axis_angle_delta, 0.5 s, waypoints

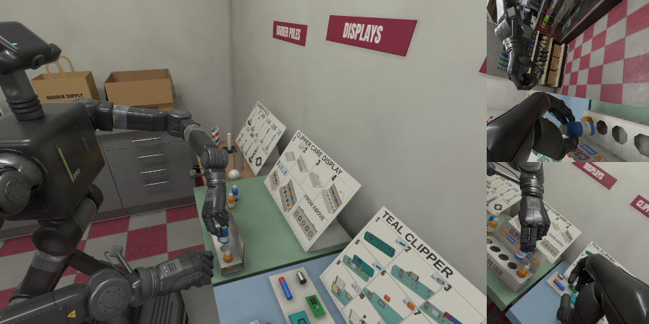R 438 -308 171, 41 23 -88, 78 42 47, 9, tips 18 30 107, 18 64 107, 6 44 74, -10 40 66, -21 39 60. L 490 -130 136, 40 -21 -89, 47 88 0, 21, tips 15 -28 124, 24 -64 125, 6 -64 126, -10 -42 56, -22 -42 51. Base. Camera 504 -678 729, 8 84 -54, 100 -9 0

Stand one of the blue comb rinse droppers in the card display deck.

right position: 0.0 -0.1 0.0; gripper: 0.9; thumb: 0.0 0.1 0.0; index: 0.0 0.0 0.0; middle: 0.0 0.0 0.0; ring: 0.0 0.0 0.0; little: 0.0 0.0 0.0
left position: 0.0 0.0 -3.0; rotation: -0.64 -0.60 -0.47 0.2; gripper: 0.6; thumb: 0.1 -1.6 -0.5; index: -0.1 0.8 -0.3; middle: 0.0 0.8 -0.3; ring: 0.0 0.1 0.1; little: 0.0 0.0 0.0
